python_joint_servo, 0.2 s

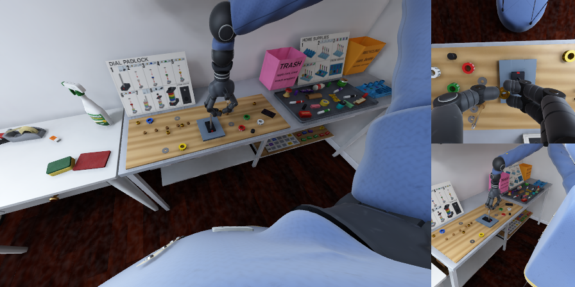R joints -55 147 54 120 -63 18 82, 659 -159 130, 0 0 -100, 0 100 0, 8, tips 0 -18 158, 15 9 159, -15 17 160. Torso joints 590. Base. Camera 129 -20 599, 60 -13 -79, -21 -98 0
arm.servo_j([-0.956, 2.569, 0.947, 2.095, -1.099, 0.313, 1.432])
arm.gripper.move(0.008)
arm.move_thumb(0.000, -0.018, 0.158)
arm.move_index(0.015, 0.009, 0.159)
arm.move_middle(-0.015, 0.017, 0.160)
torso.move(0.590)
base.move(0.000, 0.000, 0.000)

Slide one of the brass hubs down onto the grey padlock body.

arm.servo_j([-1.070, 2.568, 1.133, 2.063, -1.239, 0.298, 1.445])
arm.gripper.move(0.000)
arm.move_thumb(0.000, -0.016, 0.157)
arm.move_index(0.015, 0.008, 0.158)
arm.move_middle(-0.015, 0.014, 0.159)
